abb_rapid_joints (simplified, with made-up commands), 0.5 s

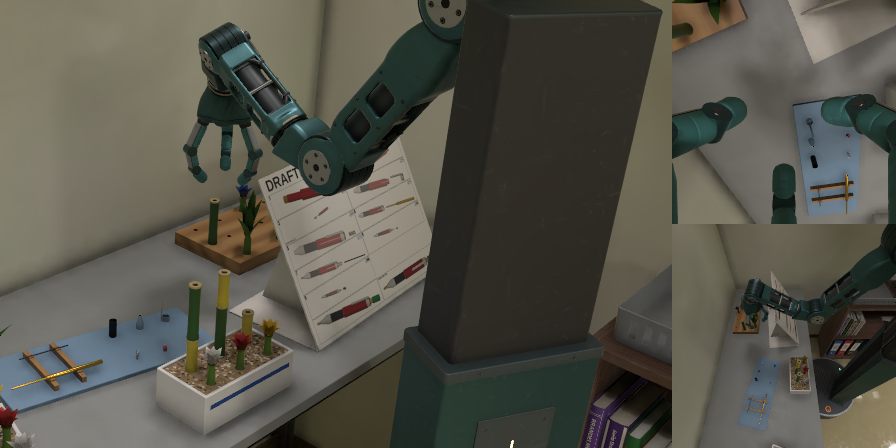R joints -25 27 94 -29 -94 -141, 523 152 241, -4 -1 -100, -91 40 3, 60, tips 0 -38 153, 33 19 152, -33 19 152. Torso joints 802. Base. Camera -1099 755 988, 80 -41 -43, -41 -91 10
MoveAbsJ [-25.3,27.1,93.9,-28.7,-94.1,-140.5], v10, fine, tool0;
g_MoveTo 59.9;
Set_thumb [0.0,-38.4,152.7];
Set_index [33.1,19.1,152.4];
Set_middle [-33.1,19.1,152.5];
Set_torso [802.4];
Set_base [0.0,0.0,0.0];

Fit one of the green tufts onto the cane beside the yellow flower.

MoveAbsJ [-13.8,33.4,75.1,-29.3,-80.8,-134.0], v300, fine, tool0;
g_MoveTo 60.3;
Set_thumb [0.0,-37.8,152.1];
Set_index [33.2,19.2,152.3];
Set_middle [-32.9,19.1,152.0];
Set_base [0.2,0.0,0.0];
